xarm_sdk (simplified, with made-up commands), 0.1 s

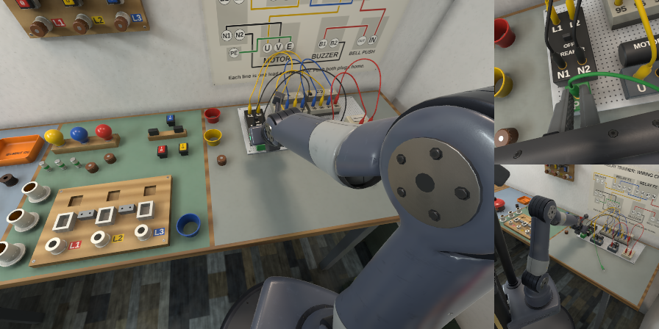R 486 301 55, 54 35 -76, 54 -84 0, 11. Base. Head 20 52. Camera 12 180 545, 58 21 -79, 34 -94 0
arm.set_servo_cartesian([485.7, 301.1, 55.5, -180.0, -40.3, 33.0])
arm.set_gripper_position(82)
base.move(0.0, 0.0, 0.0)
head.move(19.9, 52.0)

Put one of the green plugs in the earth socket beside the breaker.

arm.set_servo_cartesian([485.4, 300.6, 57.7, -179.9, -40.3, 32.9])
arm.set_gripper_position(192)
base.move(-0.1, -0.1, 0.0)
